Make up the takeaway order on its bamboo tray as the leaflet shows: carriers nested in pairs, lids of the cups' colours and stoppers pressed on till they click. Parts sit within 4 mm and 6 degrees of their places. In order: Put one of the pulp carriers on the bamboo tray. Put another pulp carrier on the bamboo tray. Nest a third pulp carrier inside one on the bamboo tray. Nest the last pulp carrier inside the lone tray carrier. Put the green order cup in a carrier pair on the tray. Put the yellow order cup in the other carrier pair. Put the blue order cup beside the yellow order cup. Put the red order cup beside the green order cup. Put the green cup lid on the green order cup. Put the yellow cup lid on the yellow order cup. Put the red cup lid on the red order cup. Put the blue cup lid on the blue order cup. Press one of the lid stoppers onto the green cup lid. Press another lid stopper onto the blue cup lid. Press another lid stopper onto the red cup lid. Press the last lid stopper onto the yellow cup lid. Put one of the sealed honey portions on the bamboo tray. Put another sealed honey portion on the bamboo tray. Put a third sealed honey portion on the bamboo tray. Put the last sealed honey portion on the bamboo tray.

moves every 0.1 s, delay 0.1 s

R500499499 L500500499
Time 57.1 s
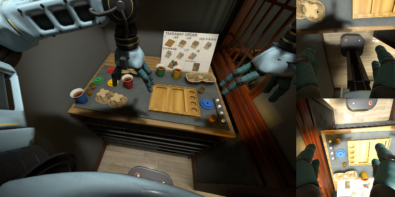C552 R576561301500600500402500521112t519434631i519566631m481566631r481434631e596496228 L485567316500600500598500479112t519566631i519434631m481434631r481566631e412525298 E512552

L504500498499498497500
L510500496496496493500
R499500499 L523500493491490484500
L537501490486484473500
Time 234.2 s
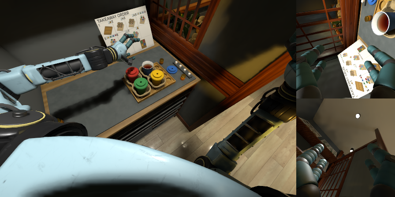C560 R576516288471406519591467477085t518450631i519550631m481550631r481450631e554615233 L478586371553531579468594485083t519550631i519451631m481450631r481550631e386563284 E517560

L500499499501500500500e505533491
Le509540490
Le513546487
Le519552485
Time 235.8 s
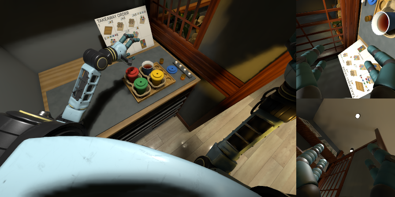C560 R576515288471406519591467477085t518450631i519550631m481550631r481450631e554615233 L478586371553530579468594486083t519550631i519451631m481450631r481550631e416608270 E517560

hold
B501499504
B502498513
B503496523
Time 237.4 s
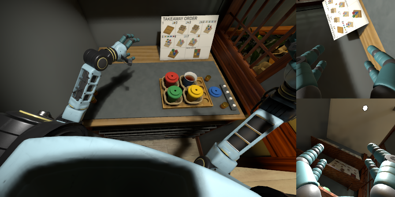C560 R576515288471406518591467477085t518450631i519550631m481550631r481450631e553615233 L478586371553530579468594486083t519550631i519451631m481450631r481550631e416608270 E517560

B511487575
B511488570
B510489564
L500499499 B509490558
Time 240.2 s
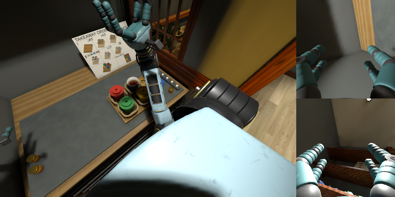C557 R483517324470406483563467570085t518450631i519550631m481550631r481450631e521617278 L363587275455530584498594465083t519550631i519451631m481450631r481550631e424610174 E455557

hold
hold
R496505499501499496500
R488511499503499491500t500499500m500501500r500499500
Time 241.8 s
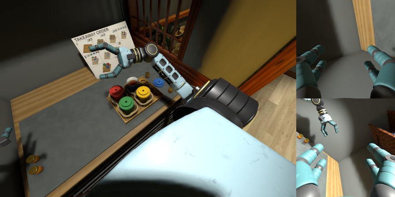C557 R451573330410504458472420553086t518449631i519551631m481551631r481449631e557603312 L363587275455530584498594465083t519550631i519451631m481450631r481550631e424610173 E455557

R528569537506507455500
R535564540506509456500
R543557541506510458500
R549550542506511459500
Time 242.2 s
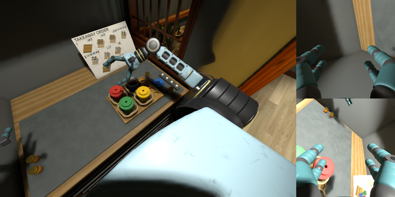C557 R460595343419548466441438552086t518449631i519551631m481551631r481449631e566591320 L363587275455530584498594465083t519550631i519451631m481450631r481550631e424610173 E455557

R556543543506512460500
R561537543506513461500
R565530542506514462500
R568524542506515463500
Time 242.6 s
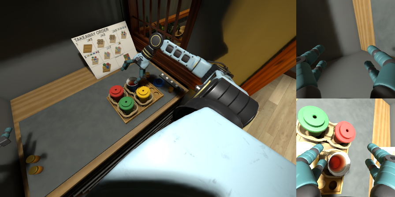C557 R479609357443580480427463558086t518449631i519551631m481551631r481449631e572579325 L363587275455530584498594465083t519550631i519451631m481450631r481550631e424610173 E455557

R570519541506515465500
R571516540506515466500
R570520539506515468500
R567527537506515469500
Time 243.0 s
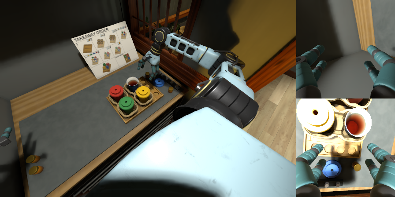C557 R502616372474596492428486568086t518449631i519551631m481551631r481449631e575569327 L363587275455530584498594465083t519550631i519451631m481450631r481550631e424610173 E455557

R556539530506512474500
R543548522505509480500
R527546513503506487500
R514537506502503493500
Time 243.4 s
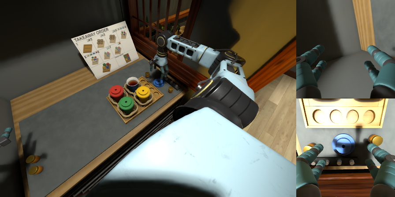C557 R518629381497600499435499576086t518449631i519551631m481551631r481449631e574570327 L363587275455530584498594465083t519550631i519451631m481450631r481550631e424610173 E455557

R505523501
R501512498
hold
hold
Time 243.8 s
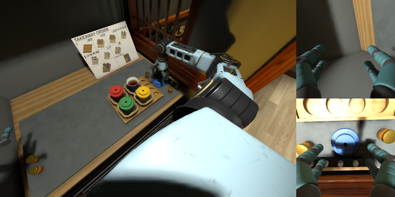C557 R519635381500600500436500577086t518449631i519551631m481551631r481449631e573573327 L363587275455530584498594465083t519550631i519451631m481450631r481550631e424610173 E455557

hold
hold
hold
hold
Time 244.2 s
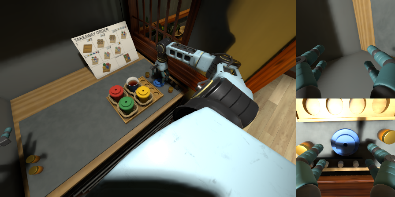C557 R519636381500600500436500577086t518449631i519551631m481551631r481449631e573573327 L363587275455530584498594465083t519550631i519451631m481450631r481550631e424610173 E455557

R499499498
R498498498
hold
R499499498
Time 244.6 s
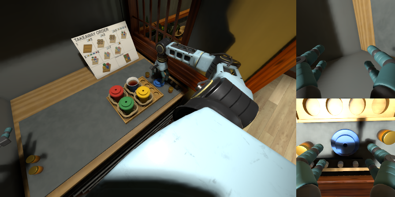C557 R519635381500600500436500577086t518449631i519551631m481551631r481449631e573573327 L363587275454530584498594465083t519550631i519451631m481450631r481550631e424610173 E455557

hold
hold
hold
R501509498
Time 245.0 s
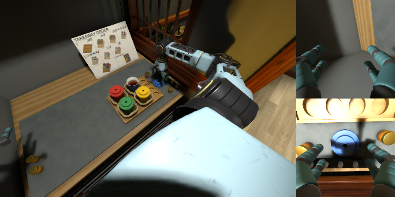C557 R518635381500600500436500577086t518449631i519551631m481551631r481449631e573573327 L363587275455530584498594465083t519550631i519451631m481450631r481550631e424610173 E455557

R502520498500500499500
R502533498
R501539499
R500535499
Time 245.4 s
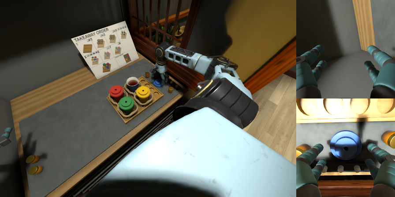C557 R519642381500600500436500577086t518449631i519551631m481551631r481449631e572575326 L363587275455530584498594465083t519550631i519451631m481450631r481550631e424610173 E455557

R500526499
R501514498
hold
hold
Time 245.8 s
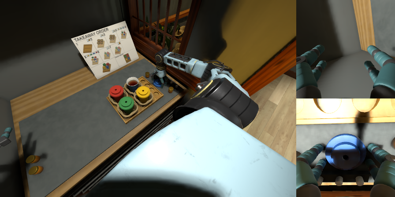C557 R519651381500600500436501577086t518449631i519551631m481551631r481449631e569580325 L363587275455530584498594465083t519550631i519451631m481450631r481550631e424610173 E455557

Rt500506500i500494500m500494500r500505500
Rt500512500i500488500m500488500r500511500
Rt500512500i500488500
Rt500512500i500488500m500488500r500511500
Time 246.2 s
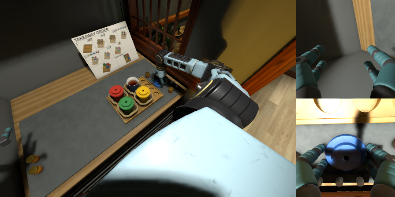C557 R519651381500600500436500577074t519456631i519546631m481546631r481455631e570580325 L363587275455530584498594465083t519550631i519451631m481450631r481550631e424610173 E455557

Rt500502500i500497500m500497500r500501500
Rt500505500i500491500m500492500r500506500
Rt500508500i500486500m500486500r500512500
Rt500510500i500484500m500484500r500513500
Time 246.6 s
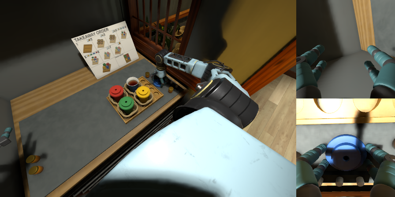C557 R519651381500600500436500577073t519456631i519545631m481546631r481456631e570580325 L363587275455530584498594465083t519550631i519451631m481450631r481550631e424610173 E455557

hold
hold
R500492499
R500482499
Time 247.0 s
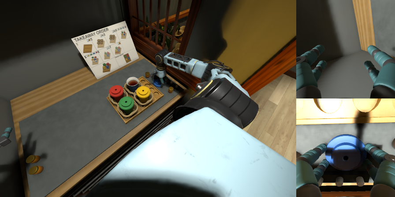C557 R519650381500600500436500577072t519457631i519544631m481545631r481456631e570580325 L363587275455530584498594465083t519550631i519451631m481450631r481550631e424610173 E455557

R498462499
R494445497
R487432493
R477428489
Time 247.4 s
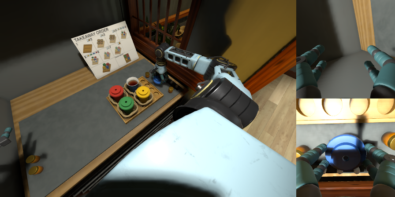C557 R517636380500600500436500577072t519457631i519544631m481545631r481456631e572574327 L363587275454530584498594465083t519550631i519451631m481450631r481550631e424610173 E455557

R462440483
R448456477
R435474472
R427485470500499501500
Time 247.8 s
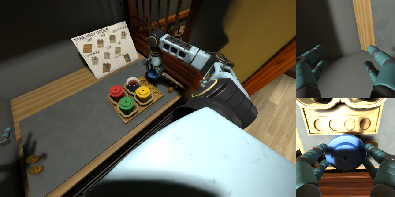C557 R503621374501600500436500577072t519457631i519544631m481545631r481456631e564576330 L363587275454530584498594465083t519550631i519451631m481450631r481550631e423610173 E455557

R425492469e444520510
R429495470e447510510
R443496476e457504508
R459497482e468502505
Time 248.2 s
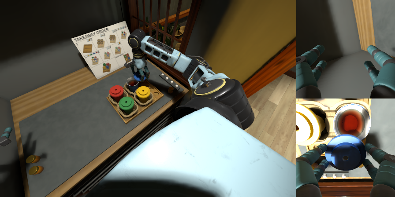C557 R481619365500600500435500576072t519457631i519544631m481545631r481456631e549581333 L363587275454530584498594465083t519550631i519451631m481450631r481550631e424610173 E455557

R477498489e481501503
hold
hold
hold
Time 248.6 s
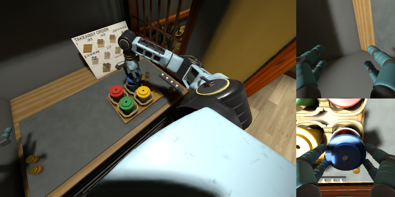C557 R475618363500600500435500576072t519457631i519544631m481545631r481456631e544581334 L363587275454530584498594465083t519550631i519451631m481450631r481550631e424610173 E455557

hold
hold
hold
hold
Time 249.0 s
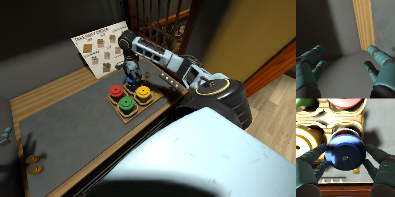C557 R475618363500600500435500576072t519457631i519544631m481545631r481456631e544581334 L363587275455530584498594465083t519550631i519451631m481450631r481550631e424610173 E455557

R501500500
hold
hold
R501499499
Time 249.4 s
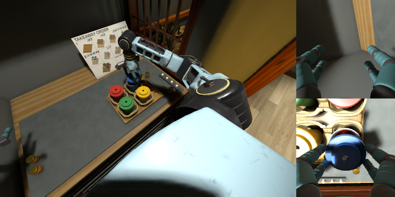C557 R475618363500600500435500576072t519457631i519544631m481545631r481456631e544581334 L363587275455530584498594465083t519550631i519451631m481450631r481550631e424610173 E455557

hold
hold
R498506496t499512499i501483499m501483499r501516499
R495513493500499500500i501482499m501482499r501517499
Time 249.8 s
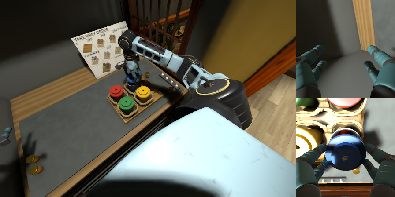C557 R475619363500600500435500576071t519457631i519544631m481545631r481456631e544581334 L363587275455530584498594465083t519550631i519451631m481450631r481550631e424610173 E455557

R494517493i501482499m501482499r501517499
R496517494i501482499m501482499r501517499
R498515497i501482499m501482499r501517499
R500512498i501482499m501482499r501517499
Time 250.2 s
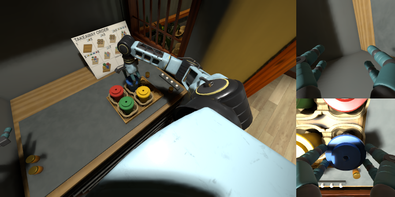C557 R473624361500600500435500576071t518457631i519544631m481545631r481456631e544583333 L363587275455530584498594465083t519550631i519451631m481450631r481550631e424610173 E455557

R500510498500500500500
R500509499
R501509499
R501509499
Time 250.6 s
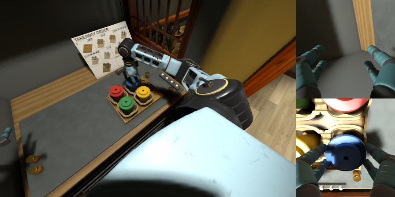C557 R473626362500600500435500576071t518457631i519544631m481545631r481456631e543583333 L363587275454530584498594465083t519550631i519451631m481450631r481550631e424610174 E455557

R501509499
hold
hold
R501503500
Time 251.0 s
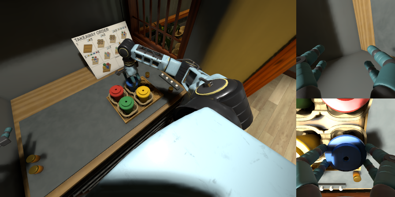C557 R473627362500600500435500576071t518457630i519545631m481545631r481457631e543584333 L363587275455530584498594465083t519550631i519451631m481450631r481550631e423610174 E455557

R501500500
R501499500
Rt500509500i500486500m500486500r500512500
Rt500503500i500495500m500495500r500504500
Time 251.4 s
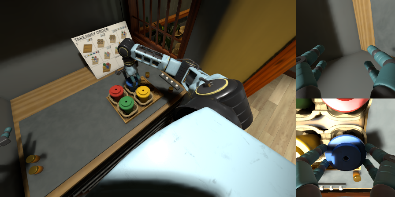C557 R473626361500600500435500576071t518457630i519545631m481545631r481457631e543583333 L363587275455530584498594465083t519550631i519451631m481450631r481550631e424610174 E455557

R501500499t500499500i500501500m500501500r500499500
Rt500497500i500503500m500503500r500497500
Rt500495500i500505500m500505500r500495500
Rt500494500i500506500m500506500r500495500
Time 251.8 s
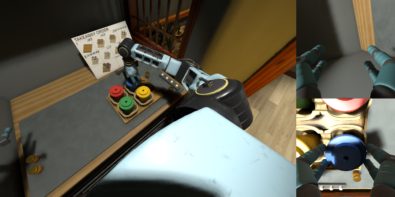C557 R473626361500600500435500576078t519454630i519548631m481548631r481454631e543583332 L363587275455530584498594465083t519550631i519451631m481450631r481550631e424610173 E455557

Ri500504500m500504500
Rt500498501i500501500m500501500r500498500
Ri500499500m500498500
Rm500498500
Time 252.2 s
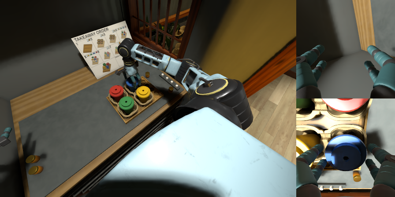C557 R473626361500600500435500576085t519449631i519551631m481551631r481450631e543583332 L363587275455530584498594465083t519550631i519451631m481450631r481550631e424610173 E455557

Rt500501500
hold
hold
Re500494503
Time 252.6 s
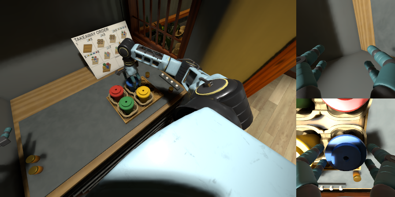C557 R473626361500600500435500576084t519451631i519550631m481550631r481450631e543583332 L363587275455530584498594465083t519550631i519451631m481450631r481550631e424610173 E455557

Re503485507
R500499499e505478510
Re506473512
R501499499e505471512
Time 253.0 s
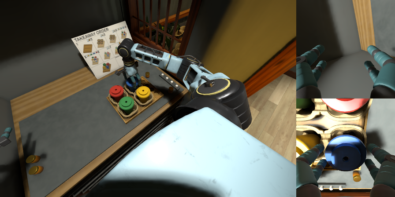C557 R473626361500600500435500576084t519451631i519550631m481550631r481450631e545578335 L363587275455530584498594465083t519550631i519451631m481450631r481550631e424610173 E455557

Re504473510
hold
hold
hold
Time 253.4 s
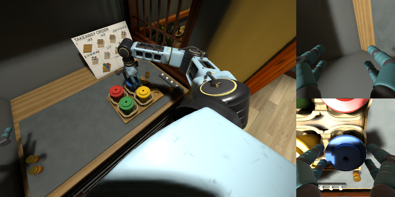C557 R473626361500600500435500576083t519451631i519550631m481550631r481450631e546571337 L363587275454530584498594465083t519550631i519451631m481450631r481550631e424610173 E455557

hold
hold
R502491499
R506481500500501500500t500506500i500494500m500494500r500505500
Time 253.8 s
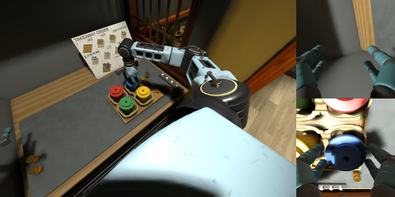C557 R473626361500600500435500576083t519451631i519550631m481550631r481450631e546571337 L363587275455530584498594465083t519550631i519451631m481450631r481550631e424610173 E455557

R519469501500503500500t500512500i500488500m500488500r500512500e516484502
R536464503500507500500t500512500i500488500m500488500
R557474505500511500500t500512500i500488500m500488500r500511500
R574490507500514500500t500512500i500488500m500488500r500511500
